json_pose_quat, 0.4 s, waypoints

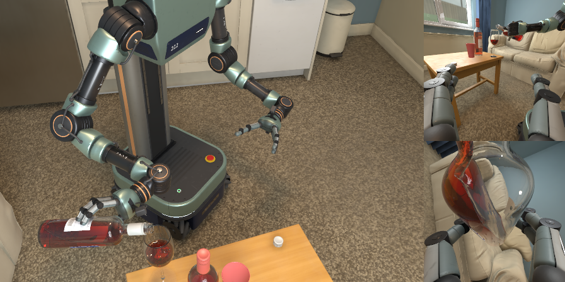R 282 -633 702, -14 -99 -1, -30 3 95, 66, tips 0 -45 145, 12 38 146, -12 39 146. L 410 22 584, 5 -100 1, -100 -5 0, 126, tips 0 75 145, 12 -74 147, -12 -74 147. Camera 840 -930 1543, -40 61 -68, 83 56 2
{"right": {"position": [0.282, -0.633, 0.702], "rotation": [0.700, 0.693, -0.161, 0.058], "gripper": 0.066, "thumb": [0.000, -0.045, 0.145], "index": [0.012, 0.038, 0.146], "middle": [-0.012, 0.039, 0.146]}, "left": {"position": [0.410, 0.022, 0.584], "rotation": [0.490, 0.511, -0.486, 0.513], "gripper": 0.126, "thumb": [0.000, 0.075, 0.145], "index": [0.012, -0.074, 0.147], "middle": [-0.012, -0.074, 0.147]}}

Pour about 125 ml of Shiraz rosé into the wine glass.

{"right": {"position": [0.291, -0.627, 0.669], "rotation": [0.629, 0.724, -0.250, 0.133], "gripper": 0.051, "thumb": [0.000, -0.015, 0.139], "index": [0.012, 0.019, 0.143], "middle": [-0.012, 0.021, 0.143]}, "left": {"position": [0.410, 0.023, 0.585], "rotation": [0.490, 0.512, -0.484, 0.514]}}
